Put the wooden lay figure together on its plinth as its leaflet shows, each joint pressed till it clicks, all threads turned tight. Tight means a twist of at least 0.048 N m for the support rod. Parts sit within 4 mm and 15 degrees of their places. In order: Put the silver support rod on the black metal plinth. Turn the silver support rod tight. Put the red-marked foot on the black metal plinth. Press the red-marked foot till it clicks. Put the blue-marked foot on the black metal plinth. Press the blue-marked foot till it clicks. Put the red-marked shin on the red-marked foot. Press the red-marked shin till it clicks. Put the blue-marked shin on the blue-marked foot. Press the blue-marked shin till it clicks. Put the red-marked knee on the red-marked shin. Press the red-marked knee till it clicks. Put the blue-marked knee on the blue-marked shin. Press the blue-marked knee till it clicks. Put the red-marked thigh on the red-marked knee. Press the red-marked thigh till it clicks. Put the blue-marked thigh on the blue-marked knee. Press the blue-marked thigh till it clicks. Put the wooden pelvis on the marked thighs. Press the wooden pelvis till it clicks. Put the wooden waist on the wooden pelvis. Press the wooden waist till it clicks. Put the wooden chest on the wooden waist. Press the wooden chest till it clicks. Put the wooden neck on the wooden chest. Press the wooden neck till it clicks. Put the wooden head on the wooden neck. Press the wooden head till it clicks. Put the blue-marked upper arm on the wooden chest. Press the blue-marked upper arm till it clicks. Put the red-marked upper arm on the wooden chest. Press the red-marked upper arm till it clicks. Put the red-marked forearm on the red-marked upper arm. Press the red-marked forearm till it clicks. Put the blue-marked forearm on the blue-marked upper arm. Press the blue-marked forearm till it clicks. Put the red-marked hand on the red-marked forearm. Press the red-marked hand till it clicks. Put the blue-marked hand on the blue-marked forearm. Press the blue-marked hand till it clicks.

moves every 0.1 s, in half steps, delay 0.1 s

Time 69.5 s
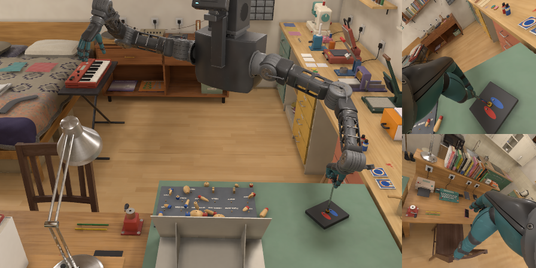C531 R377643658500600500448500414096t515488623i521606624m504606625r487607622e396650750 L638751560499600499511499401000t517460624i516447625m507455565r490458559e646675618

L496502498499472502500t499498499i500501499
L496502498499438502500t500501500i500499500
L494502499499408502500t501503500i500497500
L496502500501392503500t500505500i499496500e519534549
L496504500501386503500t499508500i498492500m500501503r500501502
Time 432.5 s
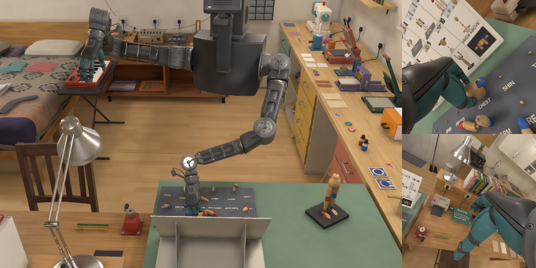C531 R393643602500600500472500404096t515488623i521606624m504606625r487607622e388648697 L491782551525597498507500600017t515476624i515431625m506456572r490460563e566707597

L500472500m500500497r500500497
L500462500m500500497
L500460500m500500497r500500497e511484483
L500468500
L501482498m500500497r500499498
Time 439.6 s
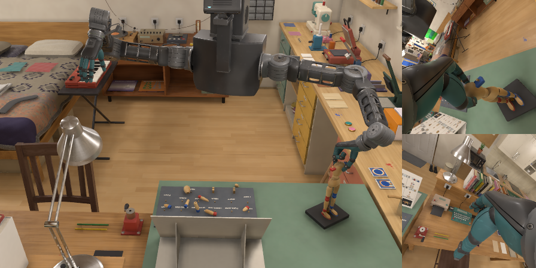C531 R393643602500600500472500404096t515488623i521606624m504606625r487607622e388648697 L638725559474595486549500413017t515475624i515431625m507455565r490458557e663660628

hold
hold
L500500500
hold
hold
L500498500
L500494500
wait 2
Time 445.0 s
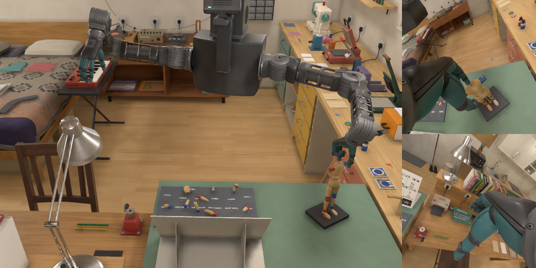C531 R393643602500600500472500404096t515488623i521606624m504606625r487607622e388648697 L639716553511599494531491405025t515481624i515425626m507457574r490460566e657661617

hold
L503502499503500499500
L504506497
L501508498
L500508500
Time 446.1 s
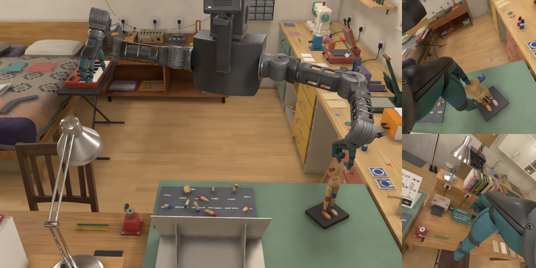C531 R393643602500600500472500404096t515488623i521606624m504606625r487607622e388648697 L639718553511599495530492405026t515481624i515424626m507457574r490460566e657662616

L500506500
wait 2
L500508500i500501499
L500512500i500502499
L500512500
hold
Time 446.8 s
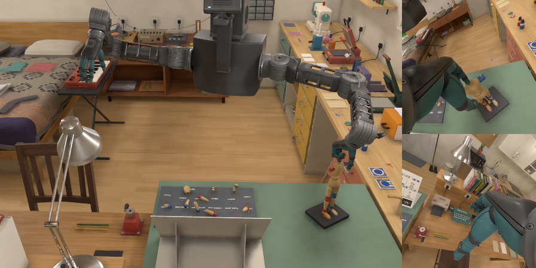C531 R393643602500600500472500404096t515488623i521606624m504606625r487607622e388648697 L639718553511599495530492405026t515481624i515424624m507457574r490460566e657662616

Li501502501
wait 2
L499514497
L499516497e501494498
hold
L500516500i500502501
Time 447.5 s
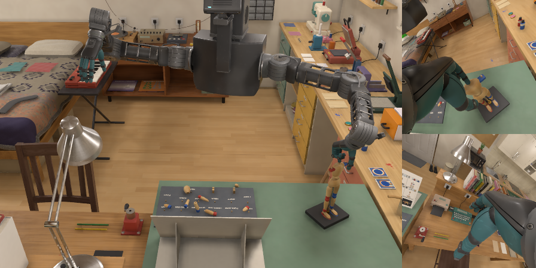C531 R393643602500600500472500404096t515488623i521606624m504606625r487607622e388648697 L639718553511599496531493405026t515481624i515424625m507457574r490460566e656661615

hold
hold
L500520500
L500522500
L499522502
hold
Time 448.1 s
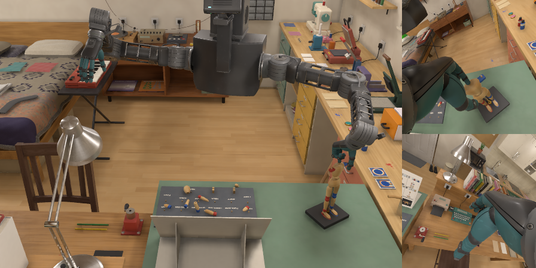C531 R393643602500600500472500404096t515488623i521606624m504606625r487607622e388648697 L639718553510599496531493405025t515481624i515425626m507457574r490460566e656661615

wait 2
Lt500495500i500501500
hold
Lt500495500
Lt500496500i500499500
Lt500496500
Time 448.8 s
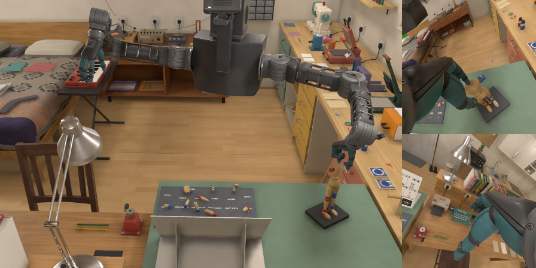C531 R393643602500600500472500404096t515488623i521606624m504606625r487607622e388649697 L639719553510599496531493405020t515476624i515425625m507457574r490460566e656661615

Lt500496500
Lt500499500i500501501
Lt500496499i500506501m500500498r500500498
Lm500500497r500500497
Lt500496499i501506500m500500497
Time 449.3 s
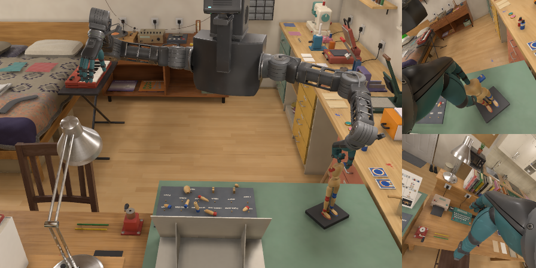C531 R393643602500600500472500404096t515488623i521606624m504606625r487607622e388648697 L639719553510599497530493405014t515471624i515426625m507457572r490460564e656661615

Lm500500497r500500497
Lm500500497r500500497
Lm500500497
Lm500500497r500500497
Lm500500497r500499498
Lr500499498
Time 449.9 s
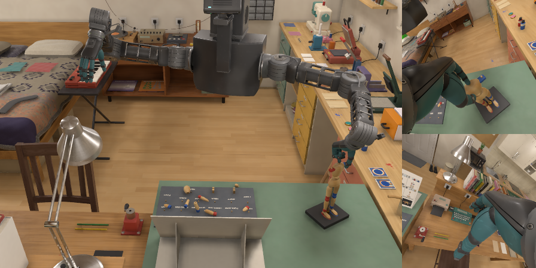C531 R393643602500600500472500404096t515488623i521606624m504606625r487607622e388648697 L639719554510599496530493405012t515469623i515426624m507456567r490460560e656661615

Lm500499498
Lr500499499
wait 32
L501514498
L501506498
L500492500495496497500
L499474502495488497500
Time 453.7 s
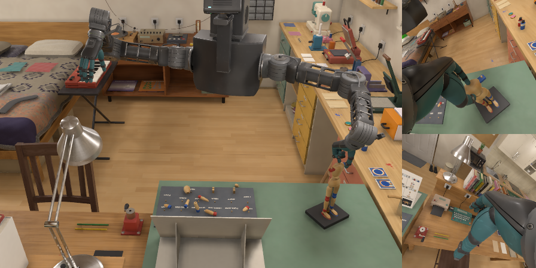C531 R393643602500600500472500404096t515488623i521606624m504606625r487607622e388649697 L639719554511599496531493405013t515469623i515426625m507455565r490458558e657661616

L495454504495478497500
L488446509493470496500t500497500i500504500
L476446514493464496500i500504500
L470452518493460496500t500503501i499502501m500501510r500502508
L457462520495458497500i499502501
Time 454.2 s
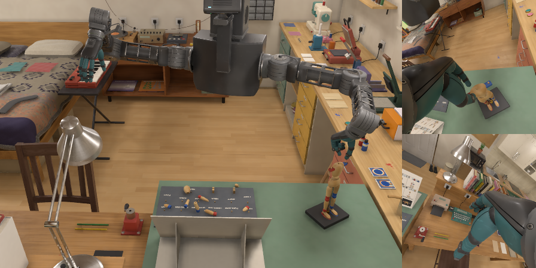C531 R393642602500600500472500404096t515488623i521606624m504606625r487607622e388648697 L636707556515599494551487415007t516466623i516433625m507456565r490458558e660659621

L449472523495458497500t500503501i500498501
L439482524496458498500t500496499i500504499m500500501r500500501
L437494525496458498500t500501500i500502500m499500500r500500501
L433506523499458497500
L433512523499460497500
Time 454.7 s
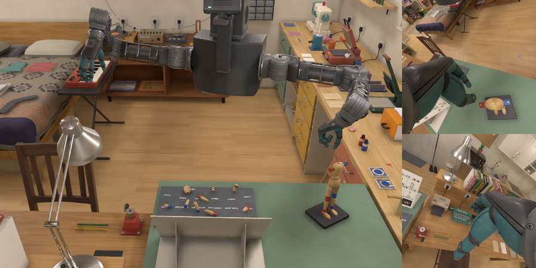C531 R393642602500600500472500404096t515488623i521606624m504606625r487607622e388648697 L622702562521598496578481440008t515469624i515435625m506457574r490460566e663657627

L431518522498460499500
L430524524499458502500
L429532523499458502500
L429536523499458502500
L429540523501458503500
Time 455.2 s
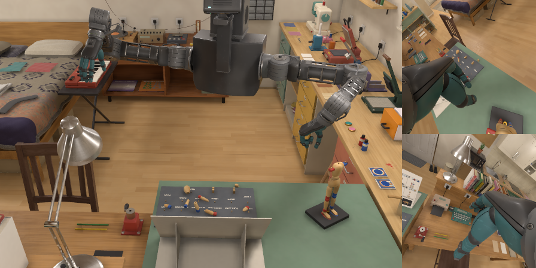C531 R393642602500600500472500404096t515488623i521606624m504606625r487607622e388648697 L604707568522598504594480472010t515471624i515435626m506457574r490460566e664657630

L429542523501458503500
L427546522500460504500
L427550522499460506500
L427554522498458508500
L427558522500458509500
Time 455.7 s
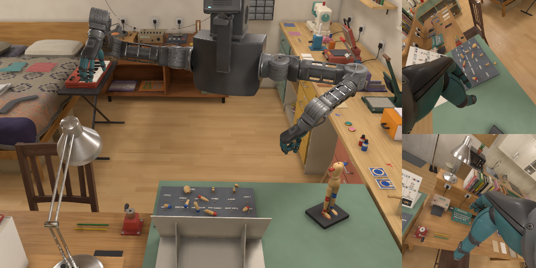C531 R393643602500600500472500404096t515488623i521606624m504606625r487607622e388648697 L586719574517598511598483507010t515471624i515435626m506457574r490460566e664658630

L429562523499460511500
L429566523497460510500
L430570521494460511500
L430572521494460511500
L434574521493462512500
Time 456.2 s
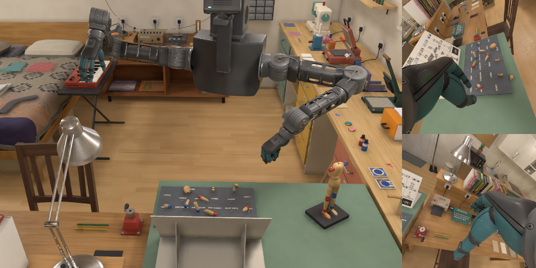C531 R393643602500600500472500404096t515488623i521606624m504606625r487607622e388648697 L567735580504599513591491541010t515471624i515435626m506457574r490460566e662662625

L438576521492464514500e481528464
L441578520492464514500
L446578516491466513500
L449582518491466513500e471570473
L456586517490466515500
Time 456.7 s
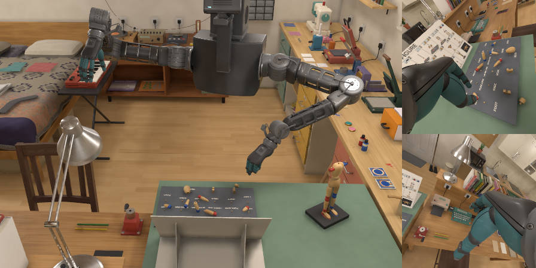C531 R393643602500600500472500404096t515488623i521606624m504606625r487607622e388648697 L551754585490599507574503567010t515471624i515435626m506457574r490460566e655673616

L459590517489466517500
L471588512488468514500
L479578509487472511500
L491558504491478509500
L495538502494486506500
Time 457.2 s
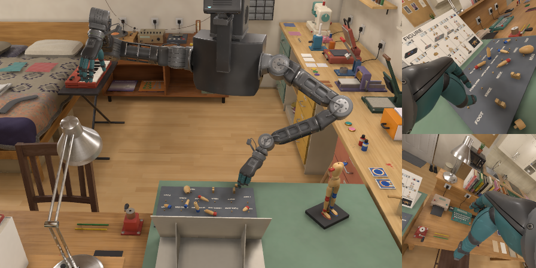C531 R393643602500600500472500404096t515488623i521606624m504606625r487607622e388648697 L543775588478597494553517583010t515471624i515435626m506457574r490460566e648693617

L500518500
hold
L501500498498500499500
hold
hold
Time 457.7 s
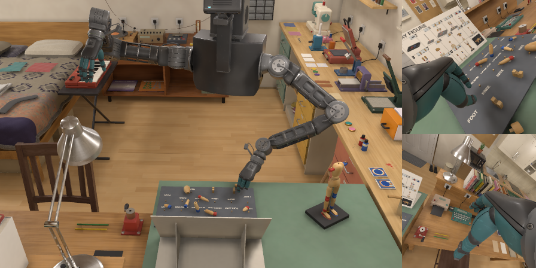C531 R393643602500600500472500404096t515488623i521606624m504606625r487607622e388648697 L543778588477597492549519585010t515471624i515435626m506457574r490460566e648695618

B496499500
B484496500
B468492499
B455488499
B451487499
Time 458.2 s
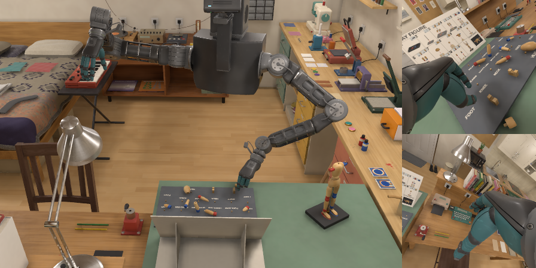C531 R393642611500600500472500404096t515488623i521606624m504606625r487607622e388648708 L543778596477597492549519585010t515471624i515435626m506457574r490460566e648695629

B456488500
B469492500
B486497500
hold
hold
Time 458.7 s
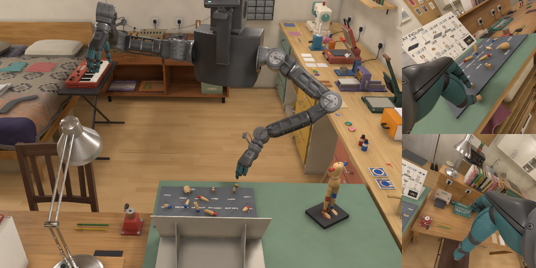C531 R394643628500600500471500404096t515488623i521606624m504606625r487607622e389648722 L544778614477597492549519585010t515471624i515435626m506457574r490460566e648695643

hold
hold
hold
hold
L500502500
L498508499
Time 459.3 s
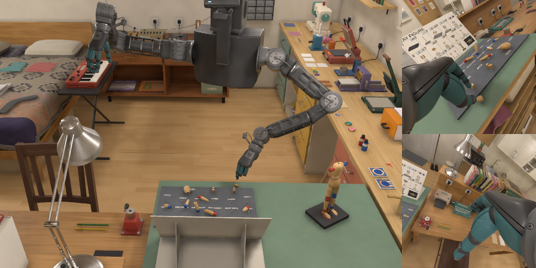C531 R393643627500600500471500404096t515488623i521606624m504606625r487607622e389648722 L543778613477597492549519585010t515471624i515435626m506457574r490460566e648695642

L497512501
L496512500
L497512501
L498512499497500501500
L498512499
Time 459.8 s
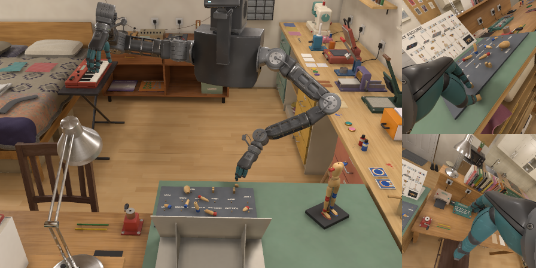C531 R393643627500600500471500404096t515488623i521606624m504606625r487607622e389648722 L543781613477597491549520585010t515471624i515435626m506457574r490460566e647697642

L496512498
L496512500
L497512501
L498512499
L498512499500498500500
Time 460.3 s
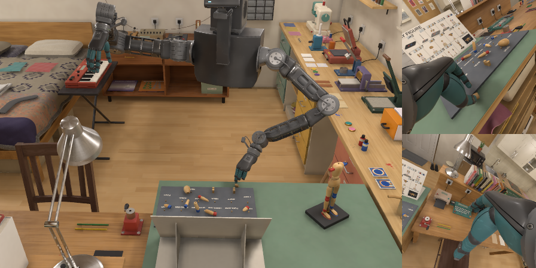C531 R394643627500600500471500404096t515488623i521606624m504606625r487607622e389648722 L542784612477597491549520585010t515471624i515435626m506457574r490460566e646699643

L497512501
L497512501499500502500
L496512498
L496512498
L496510500
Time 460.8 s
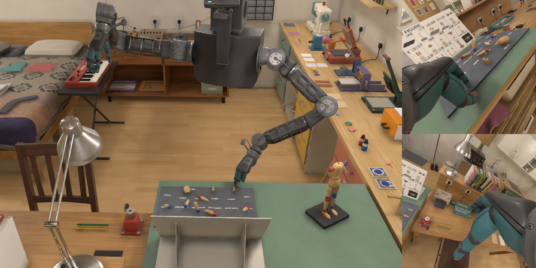C531 R393643627500600500471500404096t515488623i521606624m504606625r487607622e389648722 L541787612476597490549521585010t515471624i515435626m506457574r490460566e644702643

L498510499
L500510500
L500512500
L500512500
hold
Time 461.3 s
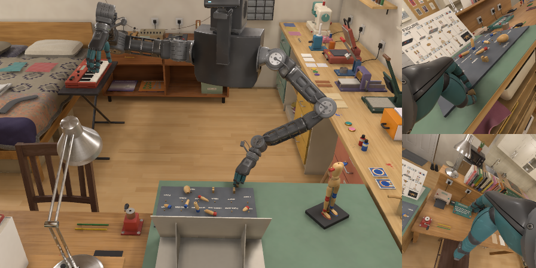C531 R393643627500600500471500404096t515488623i521606624m504606625r487607622e389648722 L541790612476597490549521585010t515471624i515435626m506457574r490460566e643703643

hold
L500500500
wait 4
Lt499501501
Lt499496500i500506500
hold
Lt500494500i500506500
Lt501495500i501507499
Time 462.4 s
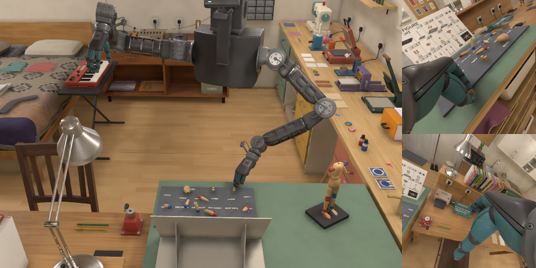C531 R393643627500600500471500404096t515488623i521606624m504606625r487607622e389648722 L541790612476596490549521585004t515467624i515439626m506457574r490460566e643703643

Lt500496500i501508499
L502502501t500495500
Lt500496499i500504499r500500499
Li501504498m501500498r500499498
L502502501m501500497r500500497
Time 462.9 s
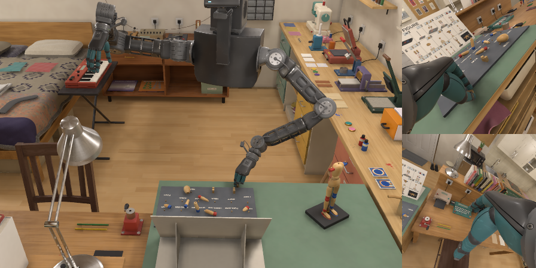C531 R393643627500600500471500404096t515488623i521606624m504606625r487607622e389648722 L541790612476596490549521585001t515465625i516442626m506457574r490460565e643703643

L503500504r500500497
L505498507m500500497r500500498
L506498510
L505500512
L503500511
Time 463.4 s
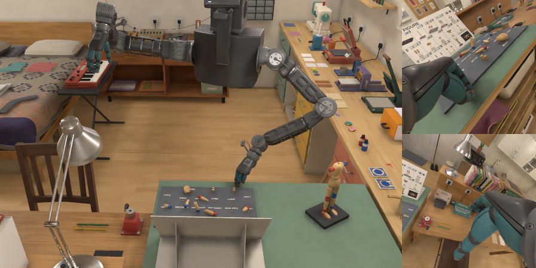C531 R393643627500600500471500404096t515488623i521606624m504606625r487607622e389648722 L542790614476597490549521585001t515465625i516443625m507457570r490460562e644703644

L502500508
L503500504
Lt501496498i500503499r500499499
hold
hold
